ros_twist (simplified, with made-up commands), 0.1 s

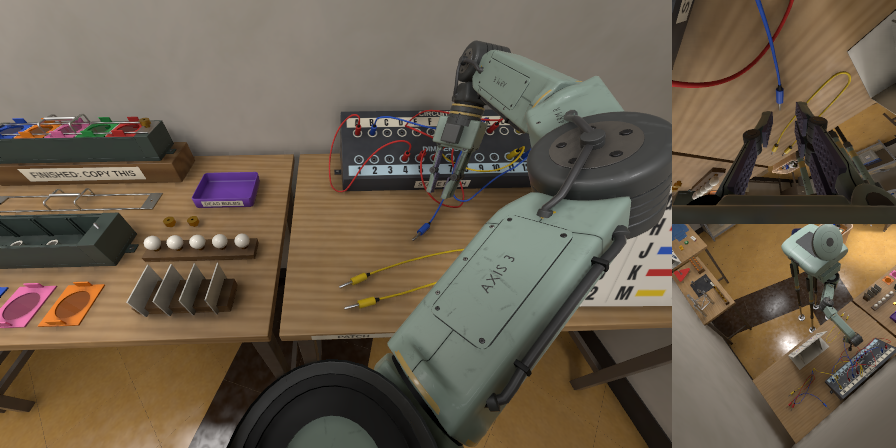R 693 -259 936, -38 17 -91, -72 -67 17, 29. Base. Head -2 47. Camera 236 -3 1312, 68 -2 -73, -3 -100 0

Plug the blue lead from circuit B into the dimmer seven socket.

twist: {linear: {x: -0.006, y: -0.008, z: -0.066}, angular: {x: 0.00, y: 0.00, z: 0.00}}
gripper: {position: 0.029}
cmd_vel: {linear: {x: 0.000, y: 0.000}, angular: {z: 0.00}}
head: {pan: 0.00, tilt: 0.00}
